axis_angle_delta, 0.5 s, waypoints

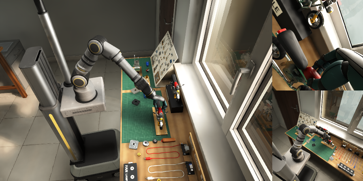R 505 -225 121, -4 -31 -95, 99 -12 0, 17, tips 13 25 104, 20 54 105, 5 55 104. Base. Camera 264 -956 998, 10 72 -68, 98 -19 -5

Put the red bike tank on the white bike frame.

position: 0.0 -0.1 -0.4; rotation: 0.80 -0.21 0.56 0.1; gripper: 0.4; thumb: 0.0 -0.1 0.0; index: 0.0 0.1 0.0; middle: 0.0 0.1 0.0
base: 0.0 0.0 0.0
